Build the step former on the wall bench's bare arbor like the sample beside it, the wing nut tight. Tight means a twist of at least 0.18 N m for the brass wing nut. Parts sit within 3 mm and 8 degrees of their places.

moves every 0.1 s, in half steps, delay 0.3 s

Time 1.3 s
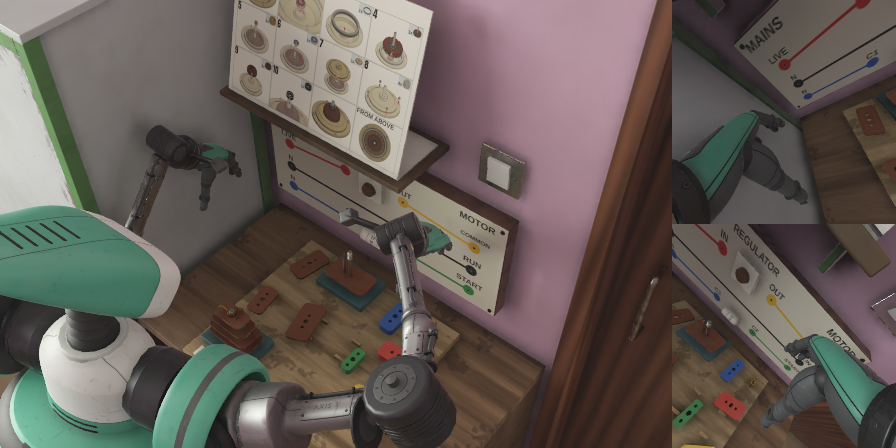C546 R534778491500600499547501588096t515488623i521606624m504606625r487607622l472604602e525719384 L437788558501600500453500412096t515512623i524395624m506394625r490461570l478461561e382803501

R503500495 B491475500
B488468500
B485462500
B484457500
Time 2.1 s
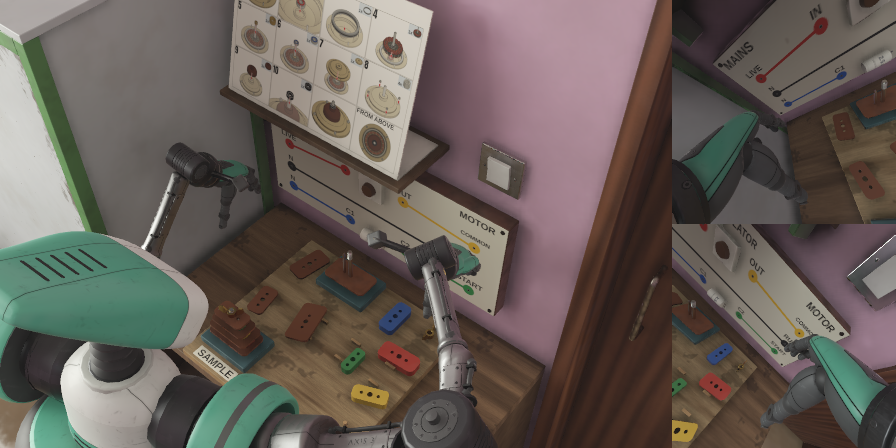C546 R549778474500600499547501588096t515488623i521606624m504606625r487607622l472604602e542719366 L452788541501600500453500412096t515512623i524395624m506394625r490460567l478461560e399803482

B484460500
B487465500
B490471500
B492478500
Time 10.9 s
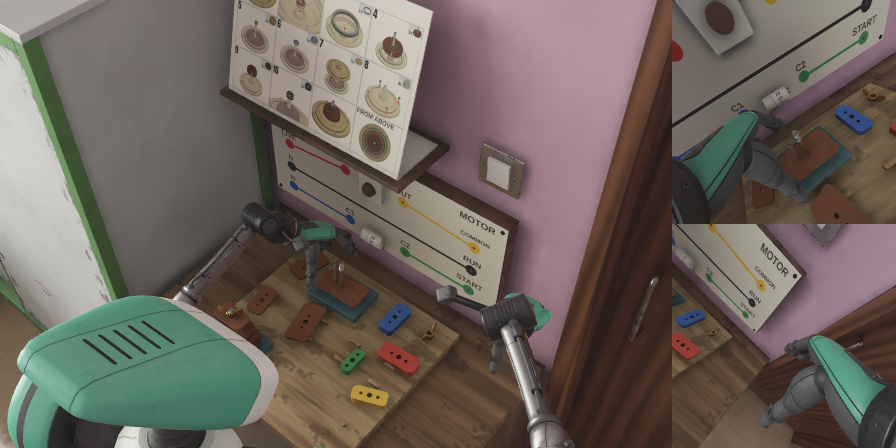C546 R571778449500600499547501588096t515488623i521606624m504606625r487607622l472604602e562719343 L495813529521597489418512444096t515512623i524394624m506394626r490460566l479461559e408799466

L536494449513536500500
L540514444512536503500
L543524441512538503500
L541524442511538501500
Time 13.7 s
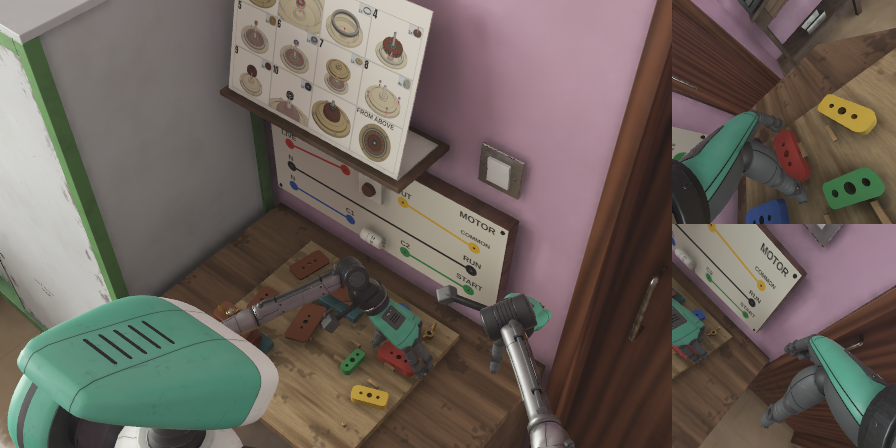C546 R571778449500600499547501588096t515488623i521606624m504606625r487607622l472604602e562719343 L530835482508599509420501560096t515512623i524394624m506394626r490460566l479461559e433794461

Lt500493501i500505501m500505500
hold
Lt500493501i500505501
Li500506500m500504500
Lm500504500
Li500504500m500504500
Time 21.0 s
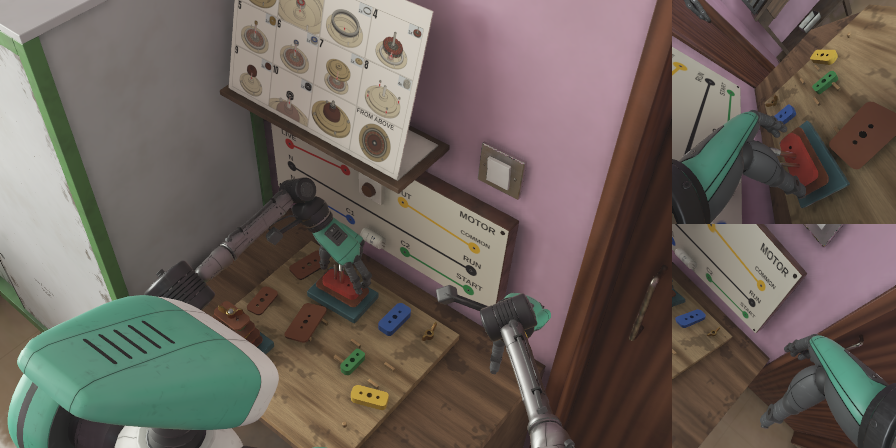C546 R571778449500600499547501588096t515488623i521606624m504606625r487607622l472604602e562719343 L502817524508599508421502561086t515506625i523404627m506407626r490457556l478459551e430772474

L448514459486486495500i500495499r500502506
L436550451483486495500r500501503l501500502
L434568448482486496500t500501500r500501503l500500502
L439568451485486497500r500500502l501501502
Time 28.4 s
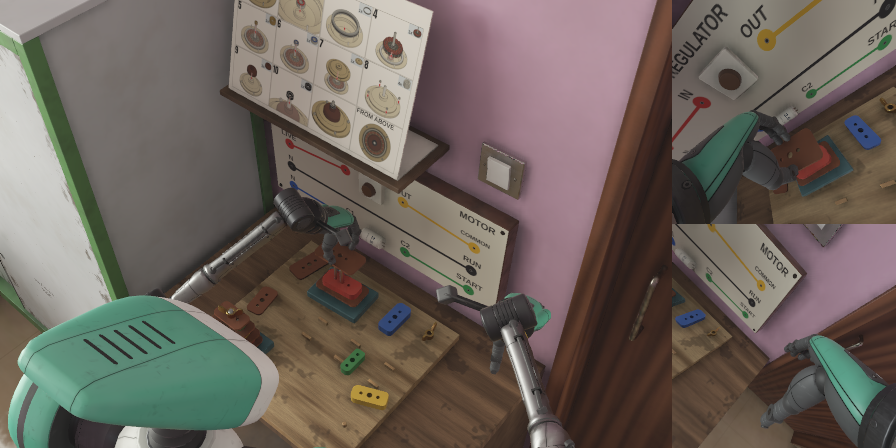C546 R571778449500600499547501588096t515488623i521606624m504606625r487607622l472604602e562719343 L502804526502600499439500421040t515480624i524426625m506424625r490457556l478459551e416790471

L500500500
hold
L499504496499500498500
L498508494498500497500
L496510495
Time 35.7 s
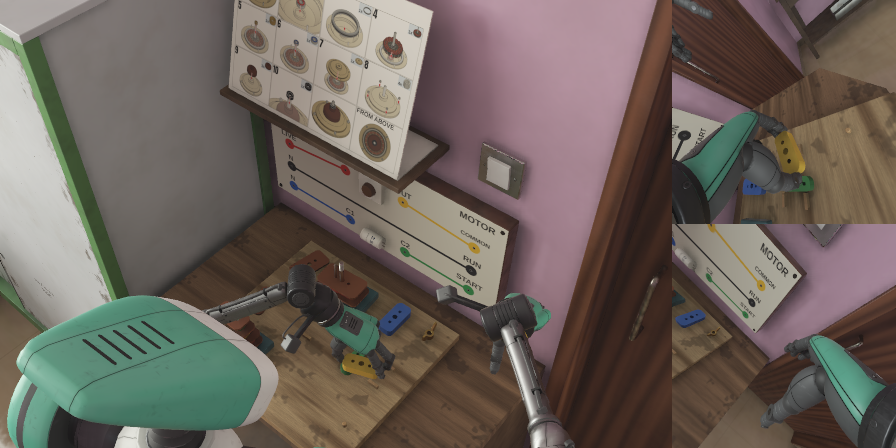C546 R571778449500600499547501588096t515488623i521606624m504606625r487607622l472604602e562719343 L508817473505599510408501539068t516491624i523407627m506410625r490460560l479460554e407798466

L475462604497514502500
L484468606498514501500t498484499r499499499l500499499
L492474610500514500500
L500482604500514500500
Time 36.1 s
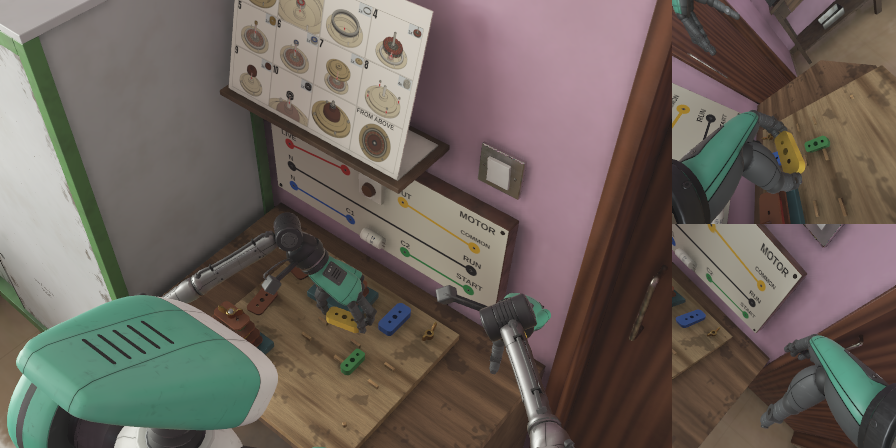C546 R571778449500600499547501588096t515488623i521606624m504606625r487607622l472604602e562719343 L501808494505600508413501549068t516491624i523407627m506410625r490459558l479459552e408789472

L505486598500512500500r500499499
L504496580501510502500
L502508562501506502500
L501512537501504502500
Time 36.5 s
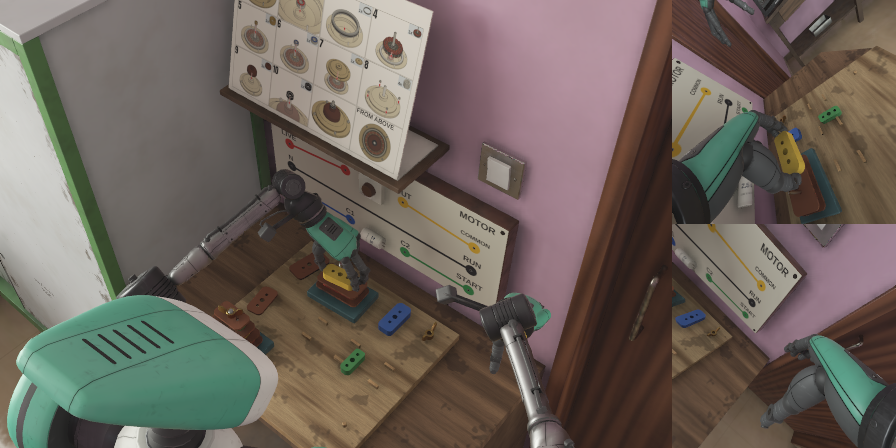C546 R571778449500600499547501588096t515488623i521606624m504606625r487607622l472604602e562719343 L501803516506600506418502557068t515491624i523407627m506409625r490459557l478458552e420775476

Lr500499499
hold
hold
L498502501503500498500
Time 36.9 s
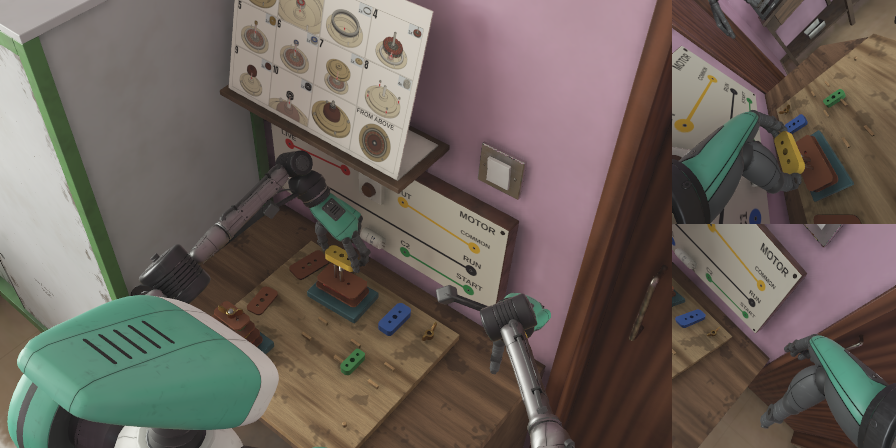C546 R571778449500600499547501588096t515488623i521606624m504606625r487607622l472604602e562719343 L501805525506600505421502561068t515491624i523407627m506409625r490458556l478458551e430764476

L497504502505500496500
L496506501505500496500
L496506498505502496500
L497506500
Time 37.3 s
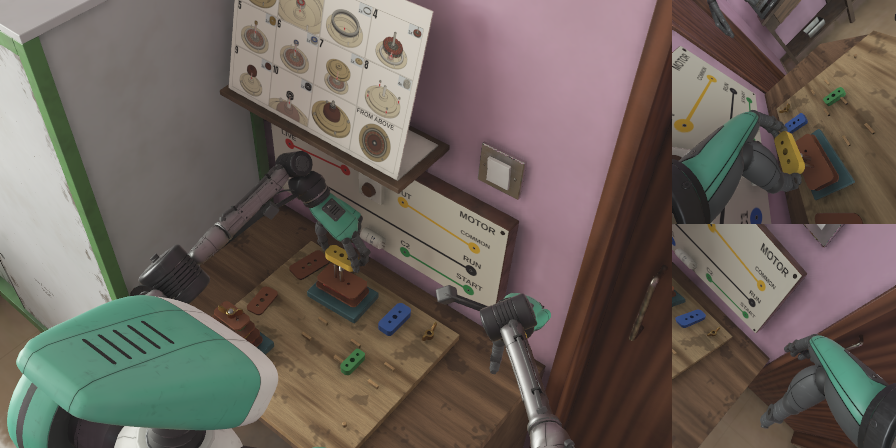C546 R571778449500600499547501588096t515488623i521606624m504606625r487607622l472604602e562719343 L501805525507599507420501561068t515491624i523407627m506409625r490457556l478458551e428766476

L500508500502500499500
L502510499
L500512500
hold
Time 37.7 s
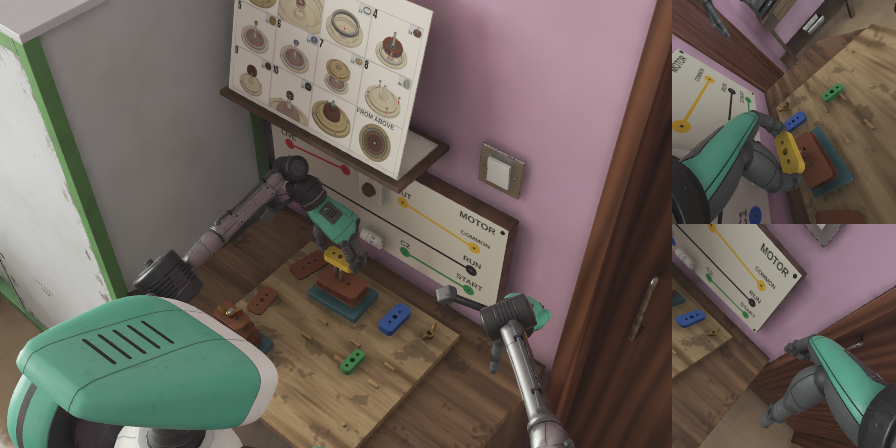C546 R571778449500600499547501588096t515488623i521606624m504606625r487607622l472604602e562719343 L501807525509599510421501561068t515491624i523407627m506410625r490457556l478458551e426769476

hold
hold
L500520500
L500540500
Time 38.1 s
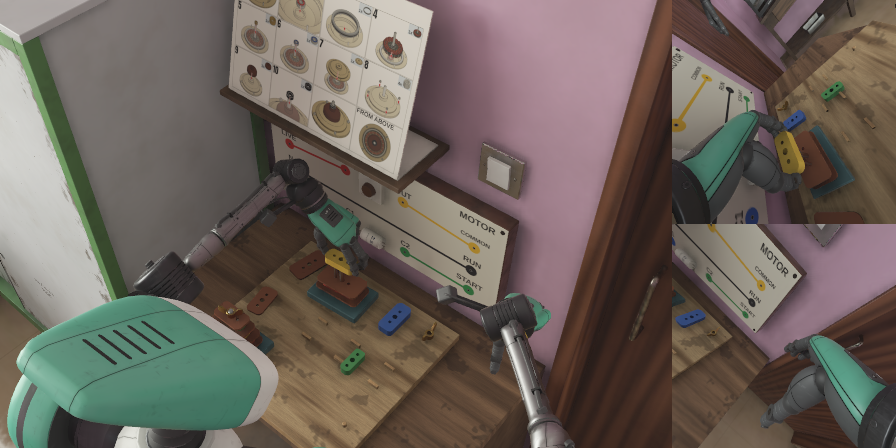C546 R571778449500600499547501588096t515488623i521606624m504606625r487607622l472604602e562719343 L501808525509599510421501561068t515491624i523407627m506409625r490457556l478458551e426770476

L500552500
L500550500
L498540501
L498526501
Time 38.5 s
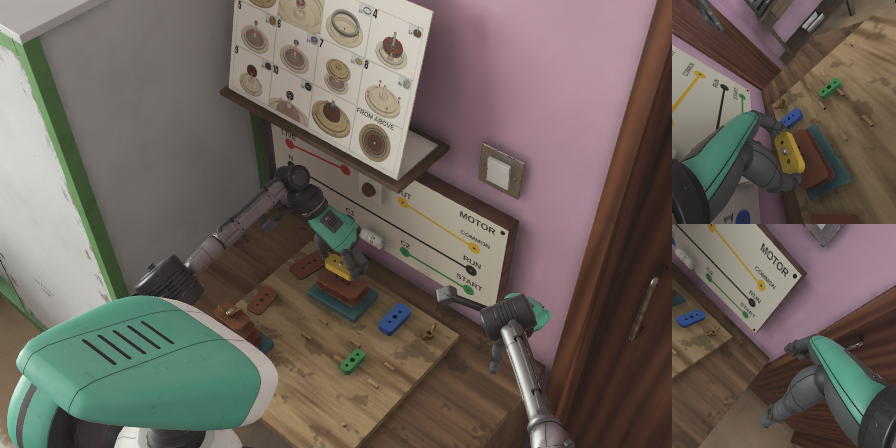C546 R571778449500600499547501588096t515488623i521606624m504606625r487607622l472604602e562719343 L501815525509599509421501561068t515491624i523407627m506409625r490457556l478458551e426772475

L500510500t500484499
L500504500
hold
hold
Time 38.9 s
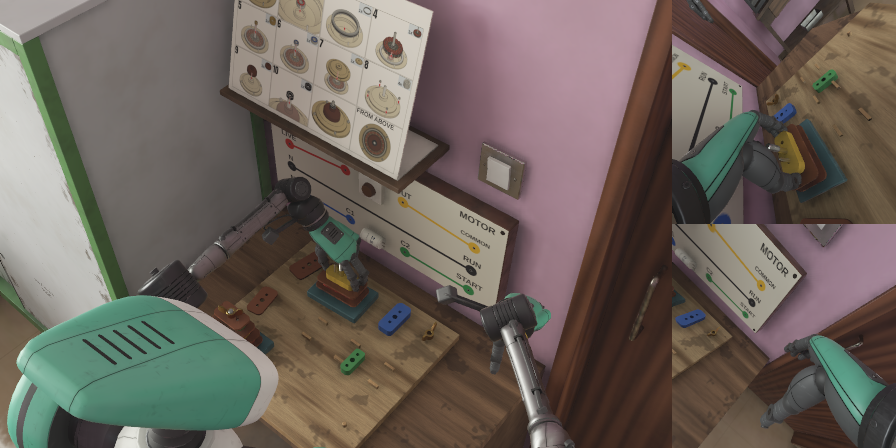C546 R571778449500600499547501588096t515488623i521606624m504606625r487607622l472604602e562719343 L501821525509599510421501561068t515491625i523407627m506409625r490457556l478458551e427774474

L500498500t500492500i500501500m500508500
L500494500t499500500i500500501m500501500
L498478501t500501500i500499500m500499500
L498460501500496500500t500501500i500498500m500498500
L500460500499484498500t500502500i500498500m500498500
L499472498498470497500t500505500i500495499m500497500r500501501l500501501
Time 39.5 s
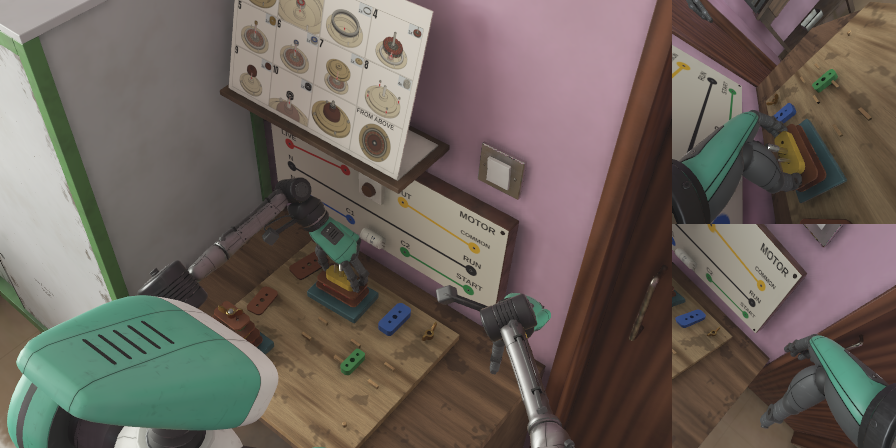C546 R571778449500600499547501588096t515488623i521606624m504606625r487607622l472604602e562719343 L501820525509599510421501561070t515492625i523406628m506408625r490457556l478458551e427774475

L499478498495464497500t500509500i500495499r500503503l500502504e451530505
L500476500495462497500r500502506l500501503e455522505
L500476500496462495500r500501504l501502503
L498476501496462495500i500500499r500500503l501501504
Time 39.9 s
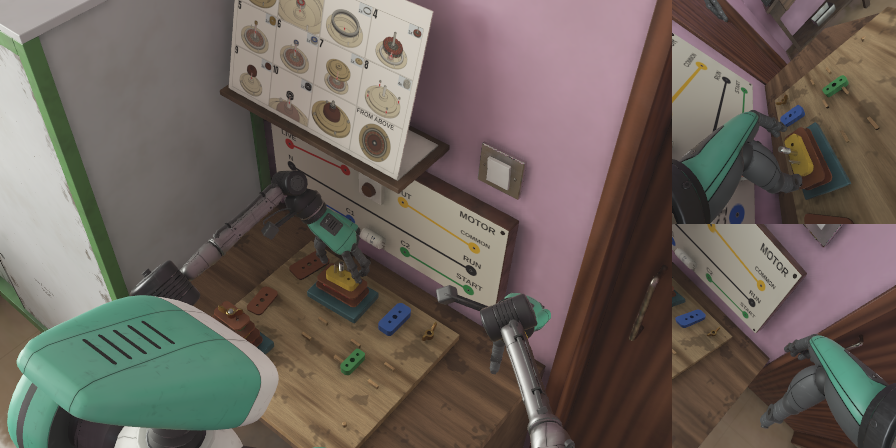C546 R571778449500600499547501588096t515488623i521606624m504606625r487607622l472604602e562719343 L501813525509599510413503549076t515495625i523403627m506406625r490458556l478459552e419778476

L495480504496462498500r500500502l501501504
L492482506496460498500i501502499r500500502
L487488510496462495500i501503500r500500502l500500502
L485494514496462495500i500503500r500500502
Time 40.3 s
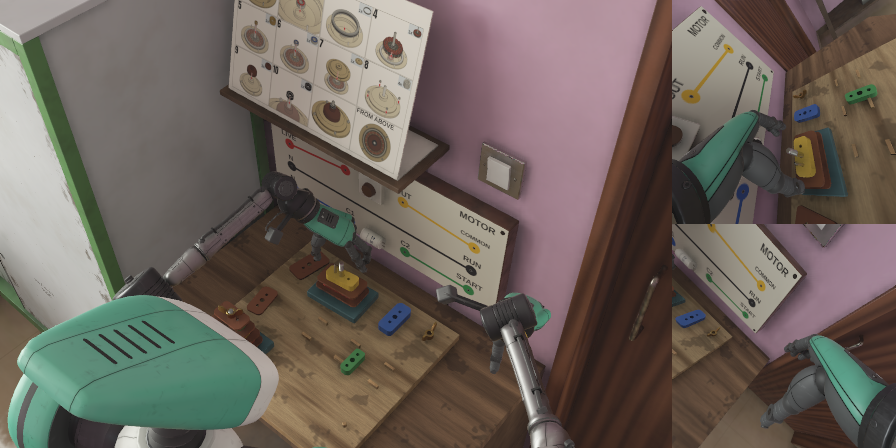C546 R571778449499600499547501588096t515488623i521606624m504606625r487607622l472604602e562719343 L500808525509599509403507523084t515502625i523401626m506405625r490460562l479461557e412781476

L484500515498462497500r500500502
L485506514496462498500r500500502
L484508515496462498500
L485508514498462497500
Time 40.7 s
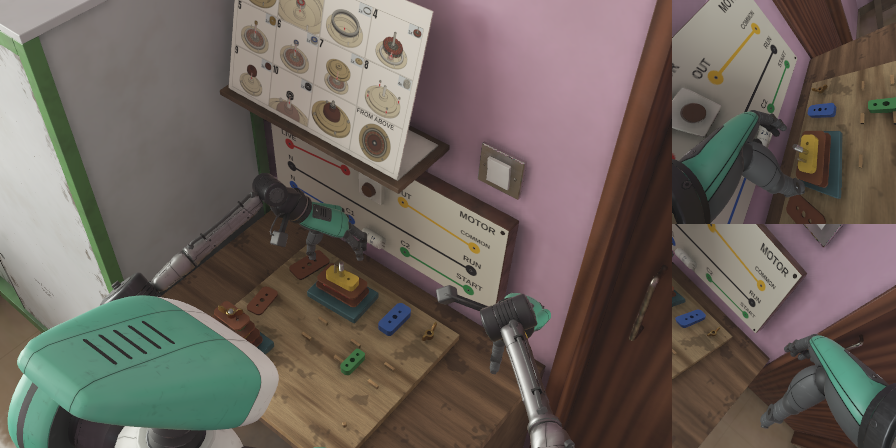C546 R571778449500600499547501588096t515488623i521606624m504606625r487607622l472604602e562719343 L497806528509599508401509491082t515502625i524404626m506405625r490460565l478461559e406785475

L485508514498462497500
L485510514498462497500
L485510514496462498500
L485510514496460498500
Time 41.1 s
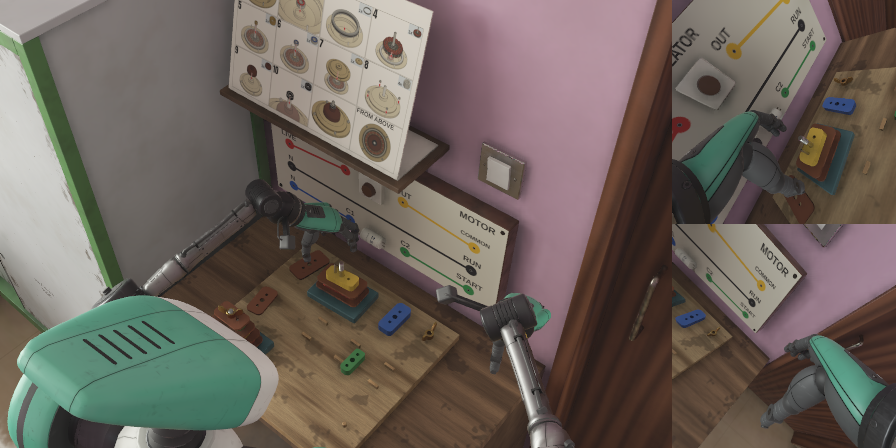C546 R571778449500600499547501588096t515488623i521606624m504606625r487607622l472604602e562719343 L495808531508599508406510467082t515502625i523405626m506405625r490460566l479461559e401787474

L485510514498460497500
L485510514498462497500
L485510514496462498500
L487510513496462498500
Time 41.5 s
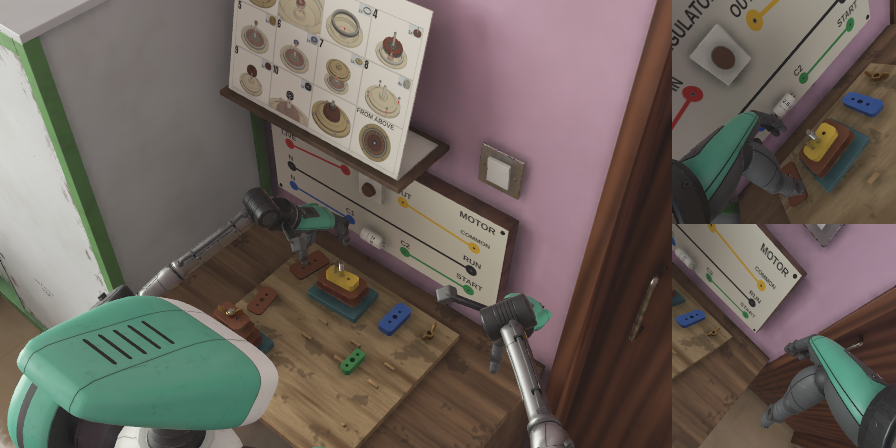C546 R571778449500600499547501588096t515488623i521606624m504606625r487607622l472604602e562719343 L492810534508599507420511441082t515502625i523405626m506405625r490460566l479461559e400790473

L487512513496462498500
L487512513497462500500
L488510514499462498500
L487512513499462498500
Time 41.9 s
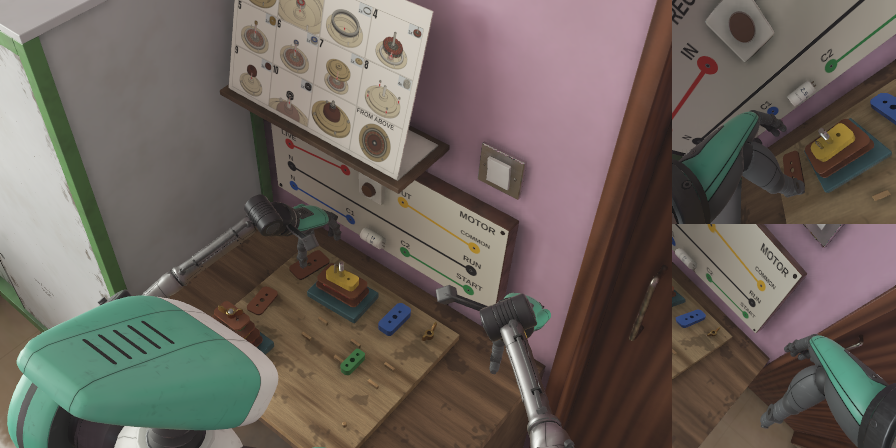C546 R571778449500600499547501588096t515488623i521606624m504606625r487607622l472604602e562719343 L489813537508599506439510421082t515502625i523405626m506405625r490460566l479461559e400792471

L487512513496462498500
L487514513496462498500e516498500
L487514513497462500500
L489514511499462498500
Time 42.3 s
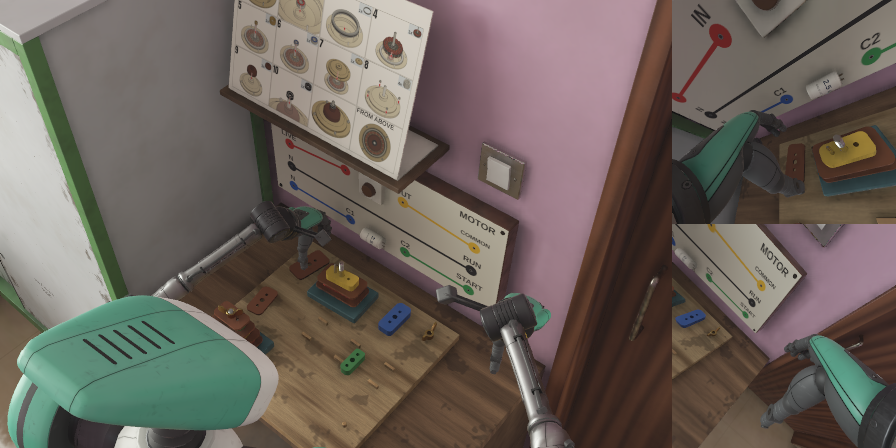C546 R571778449500600499547501588096t515488623i521606624m504606625r487607622l472604602e562719343 L486815540508599506464509407082t515502625i523405626m506405625r490460566l479461559e403793470

L490516510498462497500
L490516510496462498500
L490518510497462500500
L492518509497462500500
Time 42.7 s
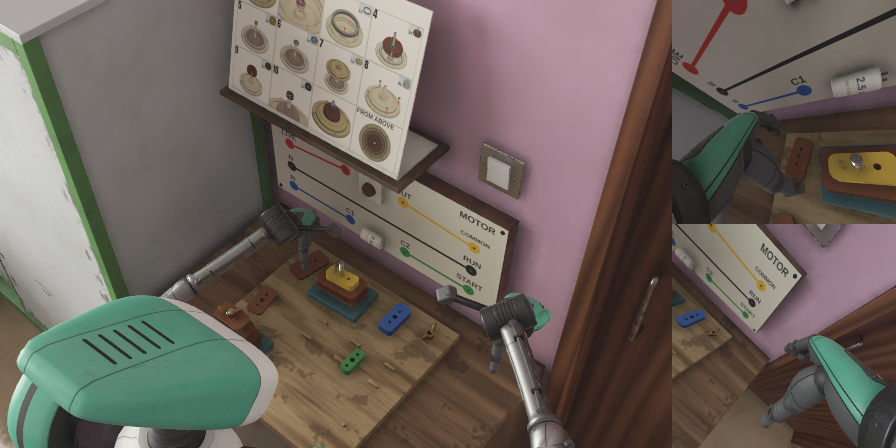C546 R571778449500600499547501588096t515488623i521606624m504606625r487607622l472604602e562719343 L483818543508600506491507401082t515502625i523405626m506405625r490460566l479461559e407793470

L492520506497462500500
L494520505497460500500
L495520507497460500500
L497520505497462500500
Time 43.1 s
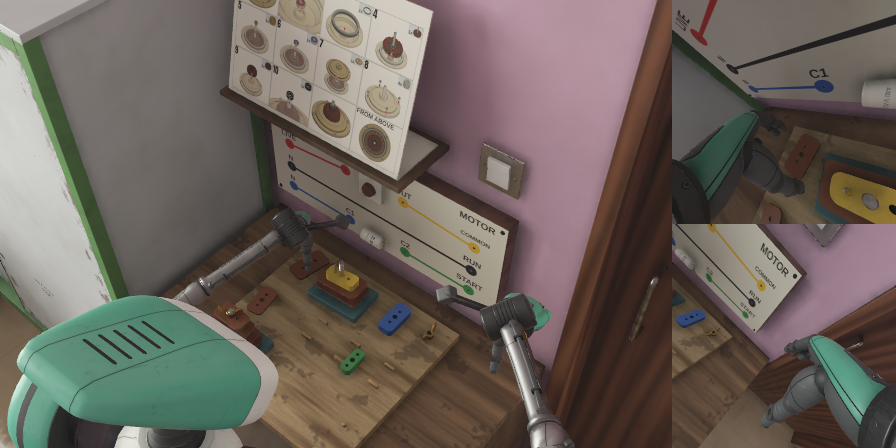C546 R571778449500600499547501588096t515488623i521606624m504606625r487607622l472604602e562719343 L481823545507600505523503403082t515502625i523405626m506405625r490460566l479461559e414793469

L495520504499462498500
L495520504499464498500
L497520505497472500500
L498516504497480500500
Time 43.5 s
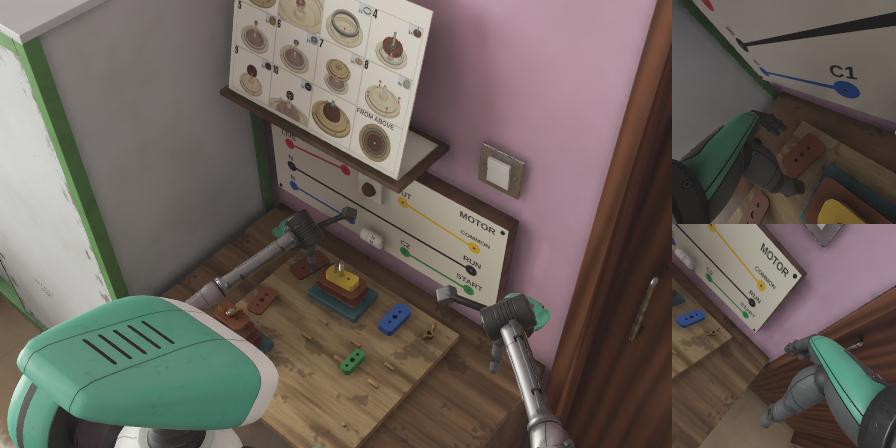C546 R571778449500600499547501588096t515488623i521606624m504606625r487607622l472604602e562719343 L481827546507600505546501411082t515502625i523405626m506405625r490460566l479461559e422791468

L498510501
L499502498
L499500498
hold
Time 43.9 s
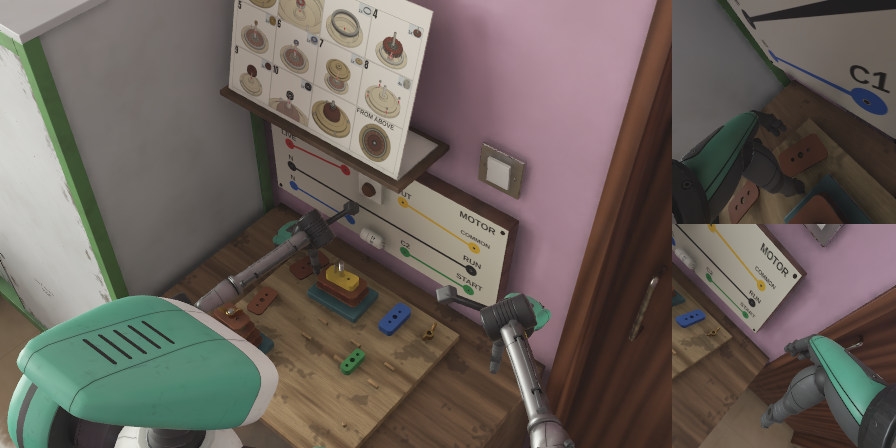C546 R571778449500600499547501588096t515488623i521606624m504606625r487607622l472604602e562719343 L480831547507600504562499422082t515502625i523405626m506405625r490460566l479461559e428788468

Lt500498500i500502500m500503500
L502500499t500496500i500504500m500505500
L500502497t500496500i500504500m500505500
Lt500496500i500504500m500505500
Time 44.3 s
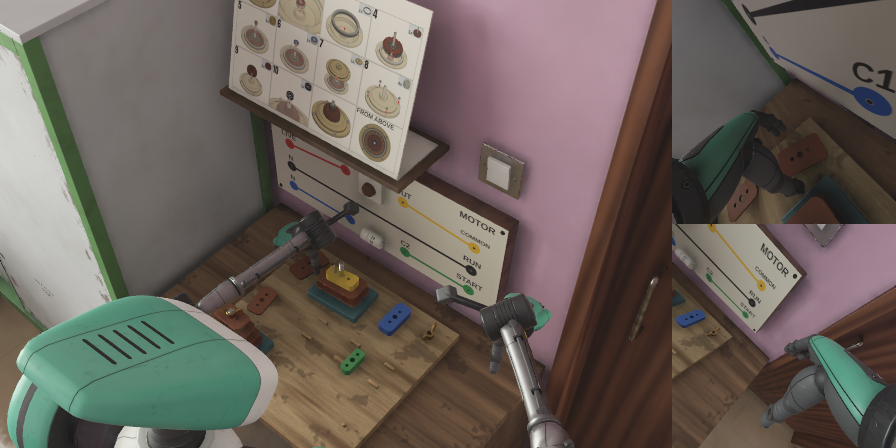C546 R571778449500600499547501588096t515488623i521606624m504606625r487607622l472604602e562719343 L480831546507600504562499422080t515501625i523406626m506406625r490460566l479461559e428788468

Lt500496500i500504500m500505500
Lt500496500i500504500m500505500
Lt500496500i500504500m500505500
Lt500496500i500504500m500505500
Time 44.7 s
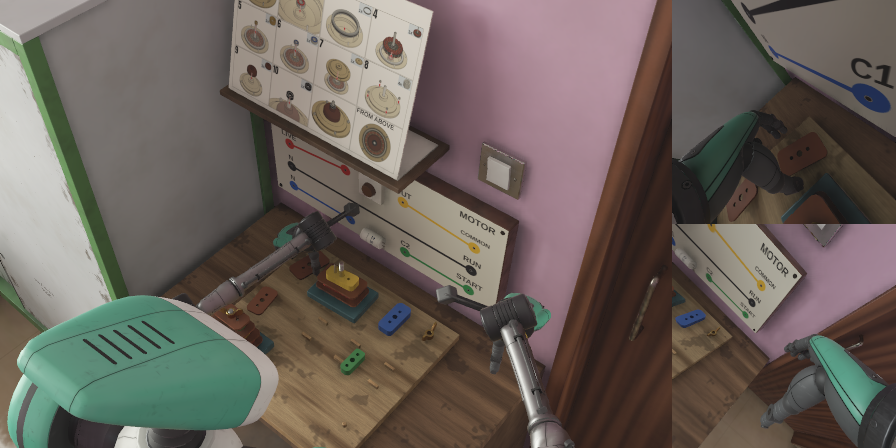C546 R571778449500600499547501588096t515488623i521606624m504606625r487607622l472604602e562719343 L480832546507600504562499422070t515496625i523410626m506412625r490460566l479461559e428788467

Lt500496500i500504500m500505500
Lt500496500i500504500m500505500
Lt500496500i500504500m500505500
Lt500496500i500505500m500505500
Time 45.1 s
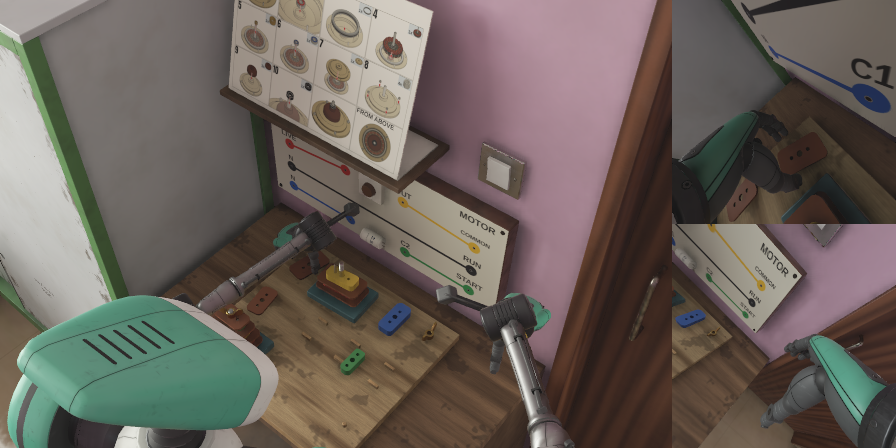C546 R571778449500600499547501588096t515488623i521606624m504606625r487607622l472604602e562719343 L480832546507600504562499422060t515492625i523415626m506418625r490460566l479461559e428788467

Lt500496500i500505500m500505500
Lt500496500i500505500m500505500
L500500500t500496500i500505500m500505500
L500510500t500496500i500505500m500505500
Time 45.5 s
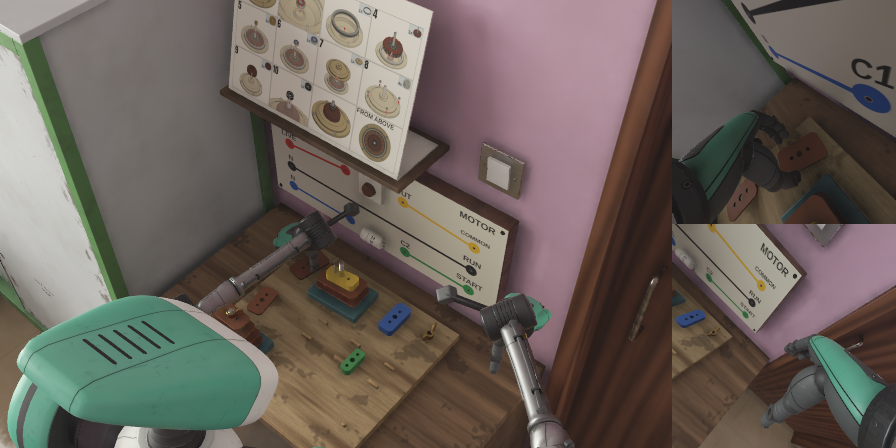C546 R571778449500600499547501588096t515488623i521606624m504606625r487607622l472604602e562719343 L480832546507600504562499422048t515487625i523422626m506425625r490460566l479461559e428788467

L499520498t500496500i500505500m500505500
L499524498t500495500i500505500m500505500
L500518500t500495500i500505500m500505500
L502510499t500495500i500505500m500504501
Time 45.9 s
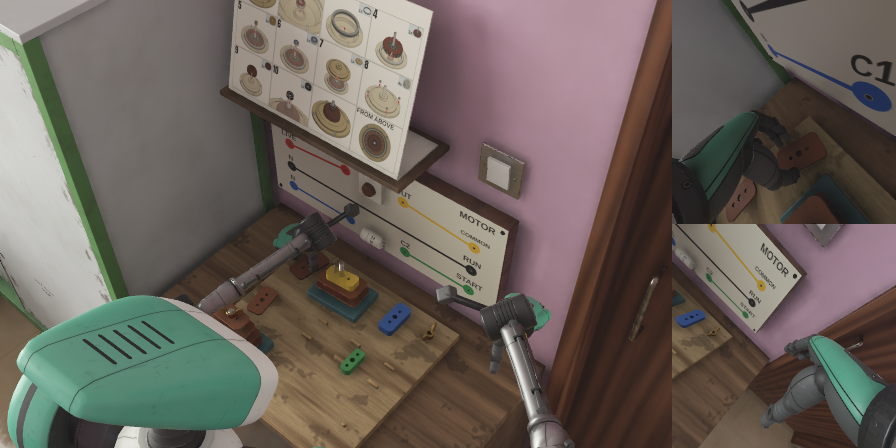C546 R571778449500600499547501588096t515488623i521606624m504606625r487607622l472604602e562719343 L480835546507600504562499422037t515482625i523428626m506431625r490460566l479461559e428789467

Lt500495500i500506500m500504501
Lt499500500i500506500m500503501
Li500506500m500503501
Li500506500m501503501
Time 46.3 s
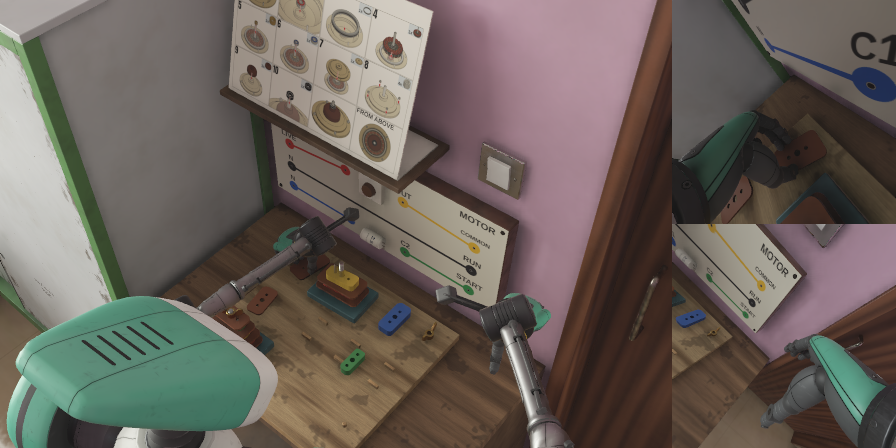C546 R571778449500600499547501588096t515488623i521606624m504606625r487607622l472604602e562719343 L480835546506600505562500422028t515478625i523433626m506437624r490460566l479461559e428789467

Li500505500m501503501
Li500505500m500503501
L499508498i501505500m500503501
Li501505500m500503501
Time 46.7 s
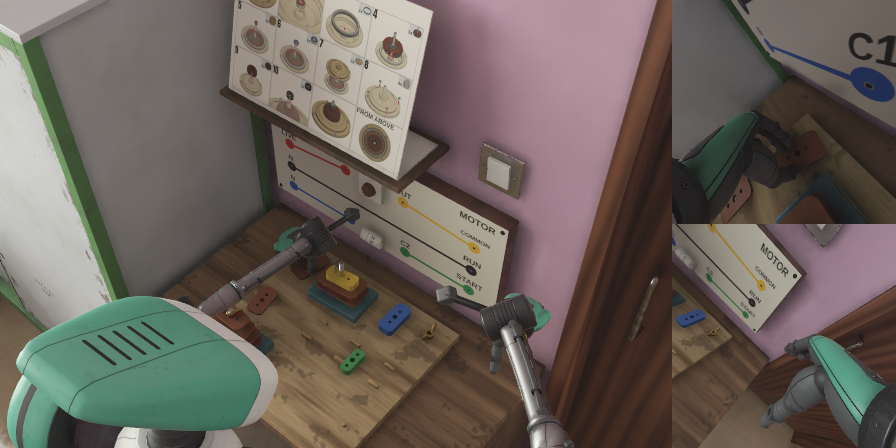C546 R571778449500600499547501588096t515488623i521606624m504606625r487607622l472604602e562719343 L480835546506600505562500422022t515479625i523441625m506442624r490460566l479461559e428789467

L499506498i500505500m500503501
Li500504500m500503501
Lt501491499i499502499m500499500
L502504499t501486497i499503498m500501499r500500497l500499498
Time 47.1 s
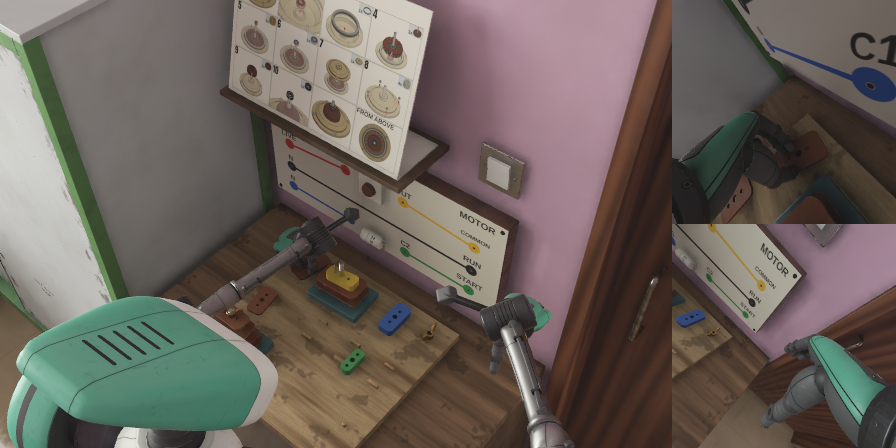C546 R571778449500600499547501588096t515488623i521606624m504606625r487607622l472604602e562719343 L480835546506600505562500422016t515479625i524448626m506448624r490460566l479461559e428789467

Lt501485497i499503498m500501499l501500497
Lr500500497l501499497
L499498498t500494499i500501500r500500497l501499498
L499492498t500498500i500500501r500500497l500500498
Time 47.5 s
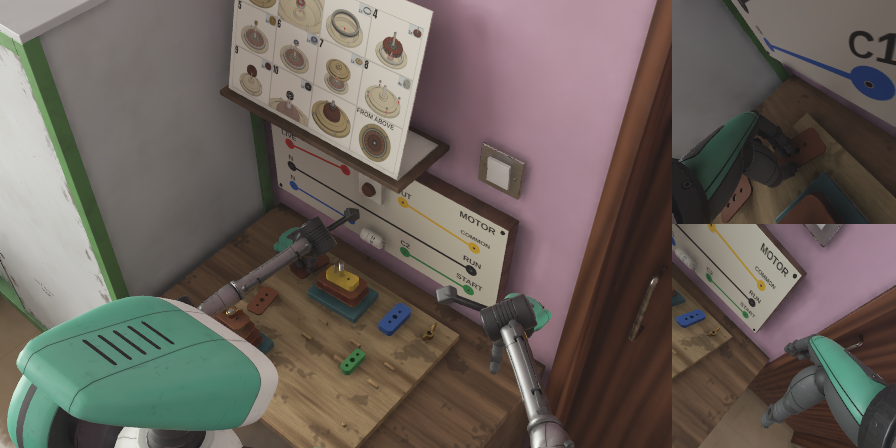C546 R571778449500600499547501588096t515488623i521606624m504606625r487607622l472604602e562719343 L480835546506600504562499422003t516469623i523452624m506450623r490460563l479461557e428789467

L500482500t500498500i500501500m500501500r500500497l500500498
L500472500502504499500t500498500i500502500m500502500r500500497l500500498
L500464500501512502500t499502502i501498501m500498502r500500506l500501505
L497462500500524503500t499500502m500498502e469502512
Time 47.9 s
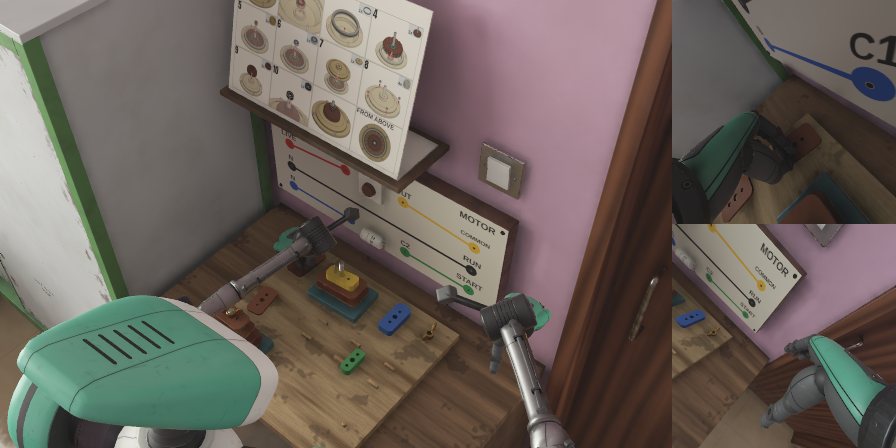C546 R571778449500600499547501588096t515488623i521606624m504606625r487607622l472604602e562719343 L480834546507600504562499422000t516465622i523452624m506450623r490460560l479460555e428789467

L500460500500534503500t500498502
L498466501501532502500t500495500
Lt500494500
Lt500494500
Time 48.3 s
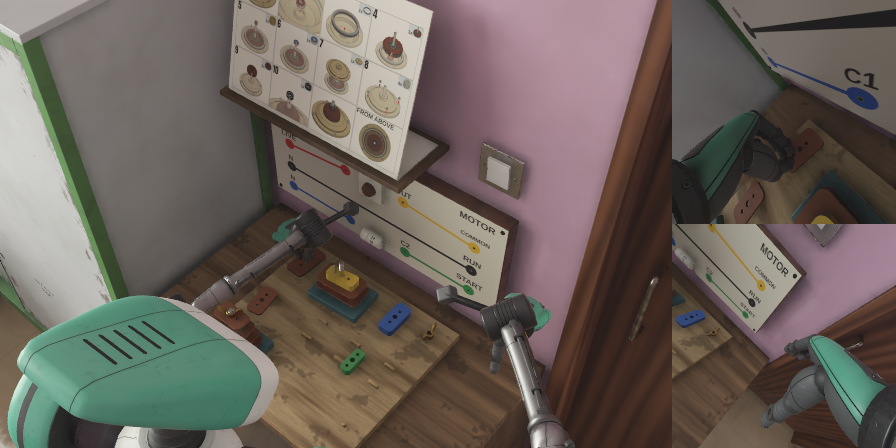C546 R571778449500600499547501588096t515488623i521606624m504606625r487607622l472604602e562719343 L480825546506600504546501411000t515464625i524450625m506449625r490460566l479461560e422790469

L502500499t500498500m500501500
Lt501494498i499503499m500503499r500500498l500499499
Lt501491497i499505499m500505498l501500498
L495506504500498500500t500496498i499500500m500500499r500500498l501500498
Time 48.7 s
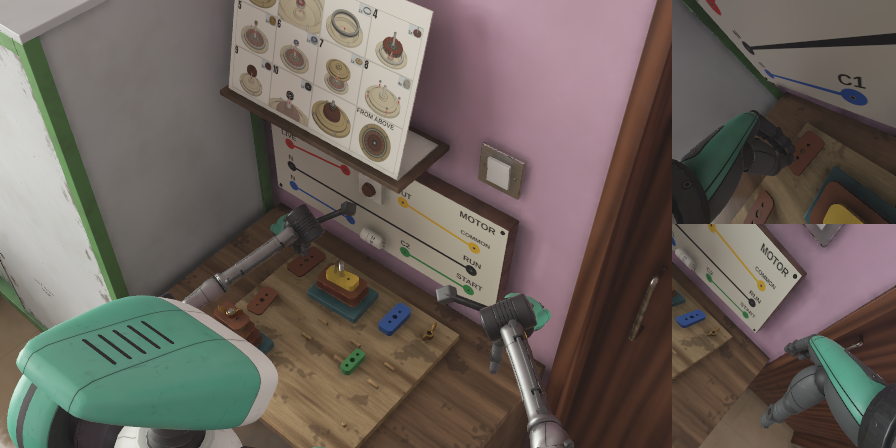C546 R571778449500600499547501588096t515488623i521606624m504606625r487607622l472604602e562719343 L480824546506600504543501409000t515460625i524449625m506449625r490460566l479461560e420790469

L491516512500494500500t500512501i501485502m500484502l500500499
L491520512500484500500t500528500i501470501m501475501r500500501l500500501
L495516507499472498500t500531500i501470499m500473500r500500502
L498514501500466497500i499479498m500478499
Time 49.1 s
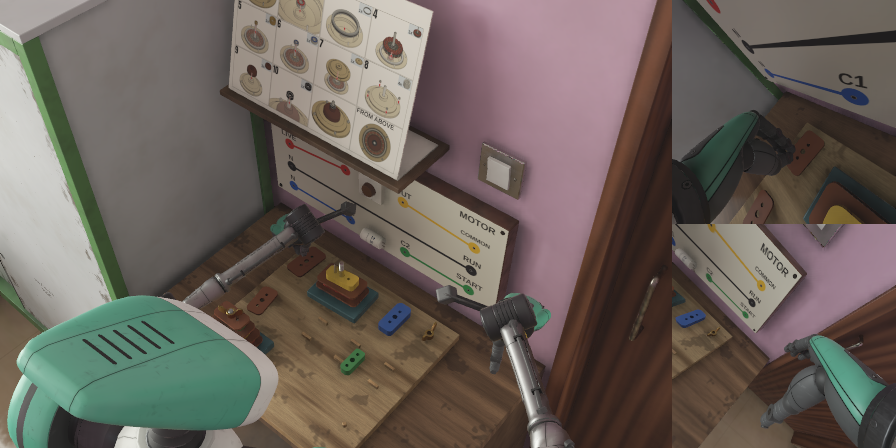C546 R571778449500600499547501588096t515488623i521606624m504606625r487607622l472604602e562719343 L479825547506600504544501410000t515460624i524447626m506447625r490460564l479461558e420790469

L500514500500464497500l500500501
L500514500500468500500i499496500
L499514498500476500500
L500510500500486500500
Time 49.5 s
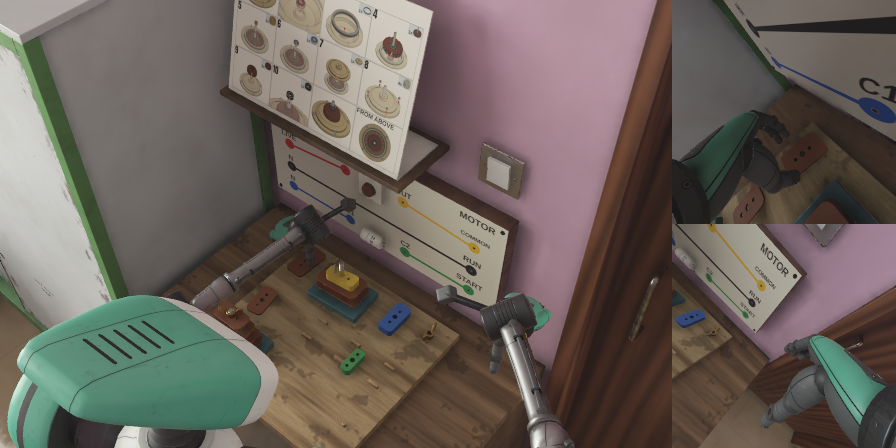C546 R571778449500600499547501588096t515488623i521606624m504606625r487607622l472604602e562719343 L478829548507600505566499425059t515490624i524417625m507416625r490460566l479461559e427787469

L500506500
hold
hold
L499512498t500495501i500503500m500503500
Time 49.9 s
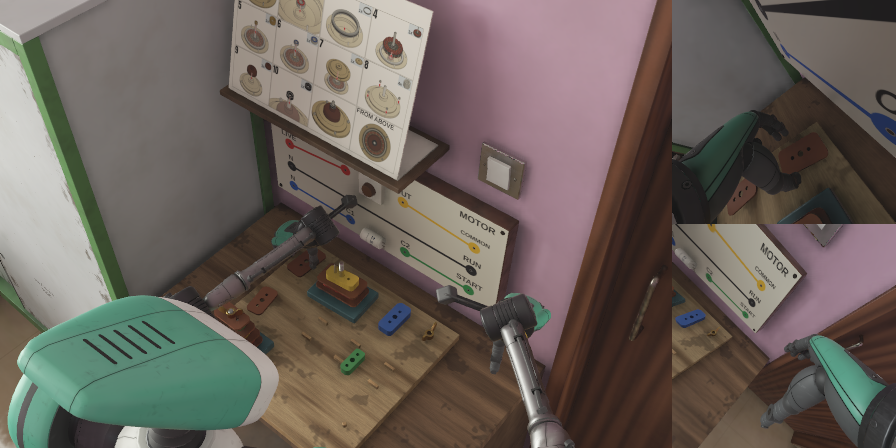C546 R571778449500600499547501588096t515488623i521606624m504606625r487607622l472604602e562719343 L479831548506600505572499431060t515491624i524415626m507415625r490460566l479461560e432784468

L497524500t500493501i500504500m500505500
L500526500t500494500i500504500m500505500
L500518500t500496500i500505500m500505500
Lt500496500i500505500m500505500
Li500505500m500505500
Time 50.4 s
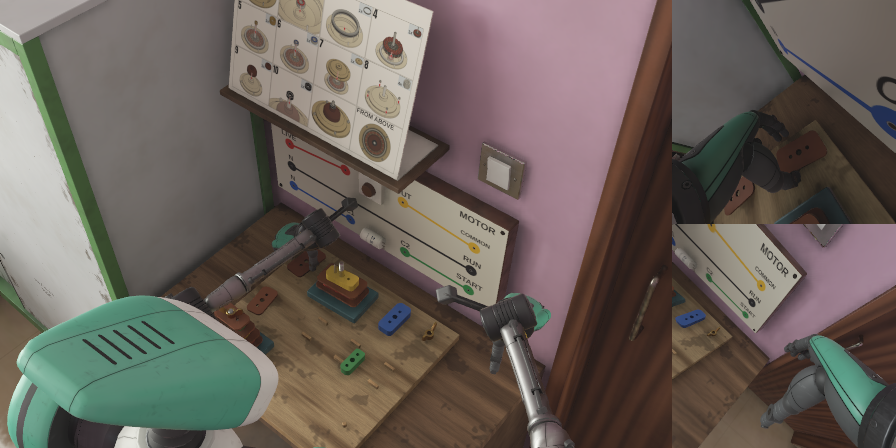C546 R571778449500600499547501588096t515488623i521606624m504606625r487607622l472604602e562719343 L478835548506600505572499430051t515485625i524419626m507419625r490460566l479461560e432785467

Lt500496500i500505500m500505500
L500502500t500501500i500506500m500501500
Li500506500
Lt500495499i500501499m500502499
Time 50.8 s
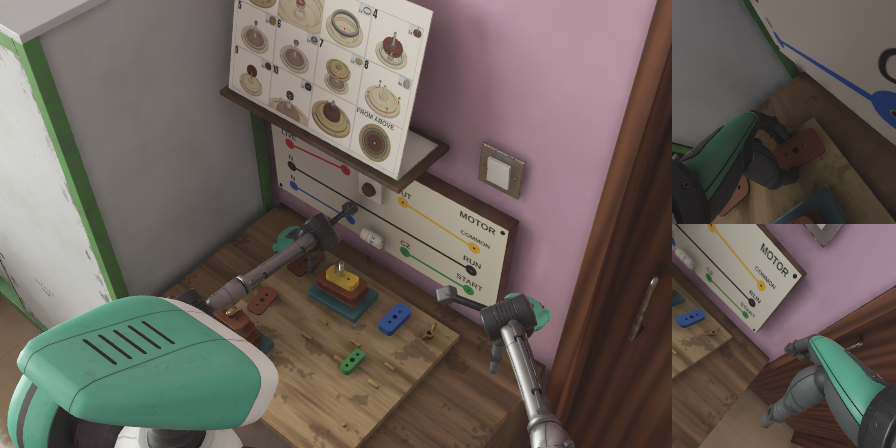C546 R571778449500600499547501588096t515488623i521606624m504606625r487607622l472604602e562719343 L478836548506600505572499430044t515482625i524424626m507423626r490460566l479461560e433785467

Lt500489498i500501499m500504499r500499498l500500498
L500500500r500500497l501500497
Lt501492499i499503500
Lm499504500r500500497l501500497
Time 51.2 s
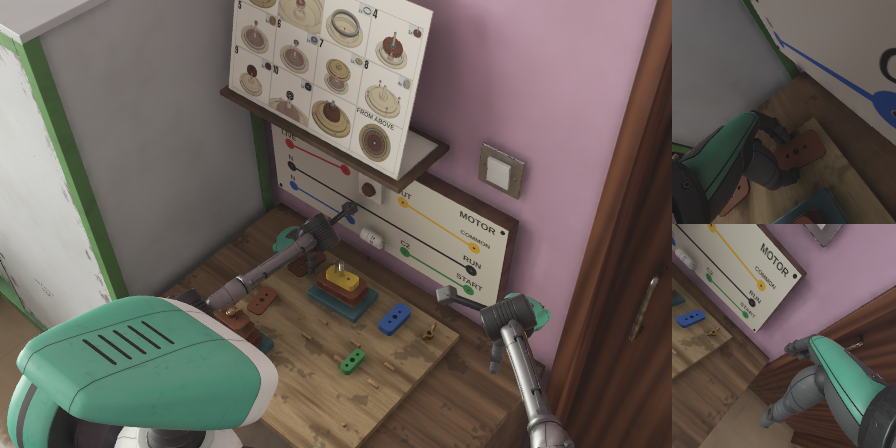C546 R571778449500600499547501588096t515488623i521606624m504606625r487607622l472604602e562719343 L479836548506600505572499430042t515483625i524427625m507425625r490460566l479461560e433785467

L498500501t500495500i500503500r500500497
Lt500495500i500503500m500504500l500500498
Lt500494499i500503499m500504499r500500497l500499498
L500500500l500499498
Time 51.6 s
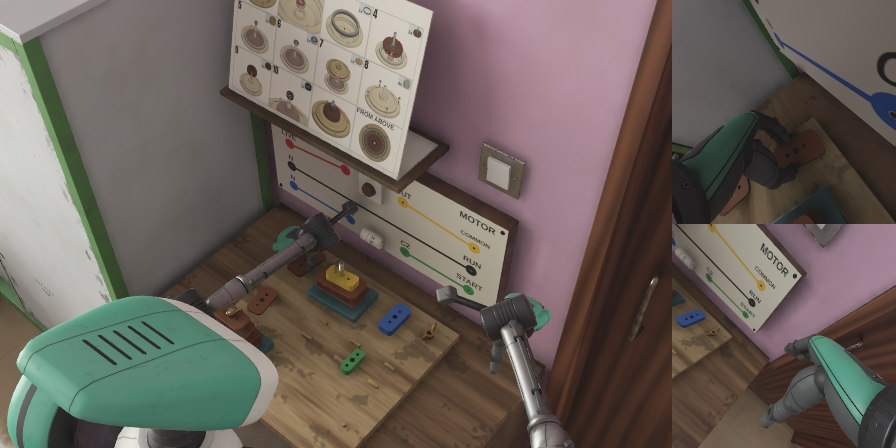C546 R571778449500600499547501588096t515488623i521606624m504606625r487607622l472604602e562719343 L479836548506600505572499430034t516476624i523428625m506426625r491460562l479461556e433785467

Lr499499497l500499498
L498498501i500502500l500499498
L497492500
L499482498500502500500r500499498
